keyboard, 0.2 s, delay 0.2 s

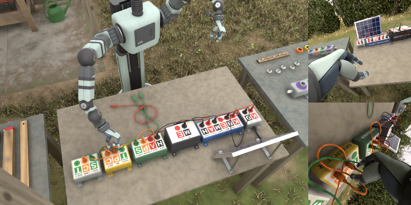R -211 1142 525, -4 68 -73, 96 22 15, 14, tips 13 20 105, 13 58 105, 5 37 61, -9 33 57. L 375 984 1196, -42 84 -35, -65 0 76, 14, tips 13 -21 104, 13 -58 105, 5 -37 62, -8 -34 56. Base. Camera 1238, 0 81 58, 100 0 0

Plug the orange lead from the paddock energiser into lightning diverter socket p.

R> d2 r14 w20 i2 x1
